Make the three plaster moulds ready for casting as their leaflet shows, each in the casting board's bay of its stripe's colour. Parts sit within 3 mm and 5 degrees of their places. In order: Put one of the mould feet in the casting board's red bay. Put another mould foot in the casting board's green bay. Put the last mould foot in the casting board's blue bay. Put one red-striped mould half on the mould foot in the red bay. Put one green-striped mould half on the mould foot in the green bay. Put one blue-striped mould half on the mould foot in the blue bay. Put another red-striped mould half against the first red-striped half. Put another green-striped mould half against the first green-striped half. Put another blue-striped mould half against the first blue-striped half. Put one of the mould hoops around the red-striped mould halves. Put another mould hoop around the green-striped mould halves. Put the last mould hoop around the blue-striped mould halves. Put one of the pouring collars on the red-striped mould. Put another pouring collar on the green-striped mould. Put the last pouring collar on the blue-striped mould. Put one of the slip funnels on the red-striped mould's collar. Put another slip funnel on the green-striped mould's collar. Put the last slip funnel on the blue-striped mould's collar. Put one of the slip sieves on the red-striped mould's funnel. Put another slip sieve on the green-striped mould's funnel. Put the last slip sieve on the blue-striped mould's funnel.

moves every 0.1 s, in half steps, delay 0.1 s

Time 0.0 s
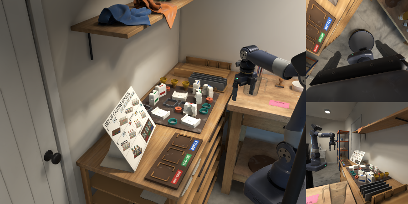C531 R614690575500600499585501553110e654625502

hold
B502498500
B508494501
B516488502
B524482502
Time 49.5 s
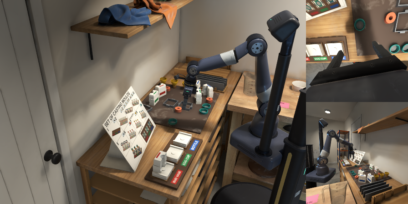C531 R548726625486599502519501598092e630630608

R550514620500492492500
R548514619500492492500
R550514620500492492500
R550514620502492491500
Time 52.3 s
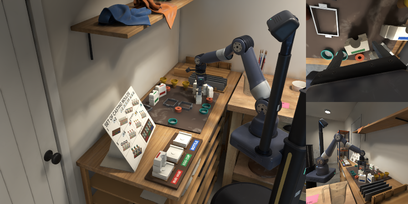C531 R578747697500600500503500600092e623644643

R502524500
R502514500
hold
hold
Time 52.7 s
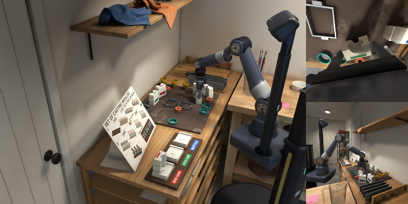C531 R578752698500600500503500600092e622646644

hold
R502498498500500500460
R502498498500500500460
R502498500500500500460
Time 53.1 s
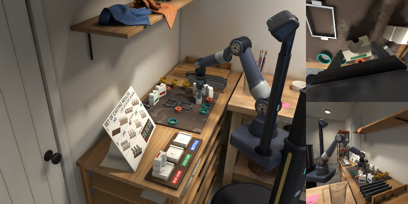C531 R578752697500600500503500600079e622646644

R502498500500500500460
R502500500500500500490
R502500500500500500490
R502500500500500500490
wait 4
R501482496
R497462488500498500500
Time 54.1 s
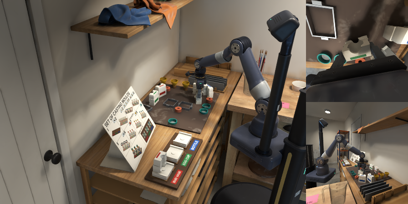C531 R578752697500600500503500600074e622645643

R487442466500488500500
R477434441500478500500
R467440415500466500500
R461454396498456500500
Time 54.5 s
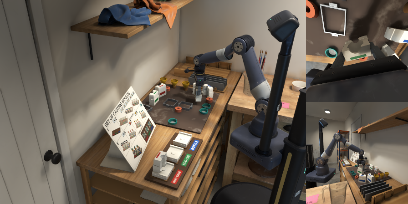C531 R574740688500600500492500600074e624639633

R455468387498448498500
R455478387498444498500
R455484385498438498500
R458490388496436501500
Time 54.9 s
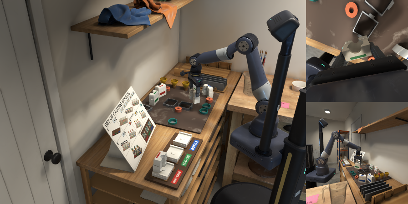C531 R564735664501600499453501588074e624635622

R458494390496436501500
R460496398498438498500
R461498402500436498500
R461498404498436500500
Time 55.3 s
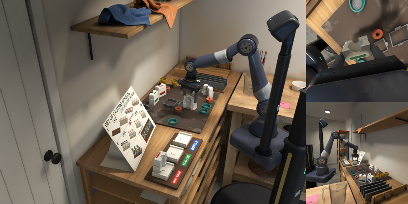C531 R554734641503600499418503557074e621635614

R463498406498436498500
R465498405498436498500
R466500407500436498500
R463498406500436500500
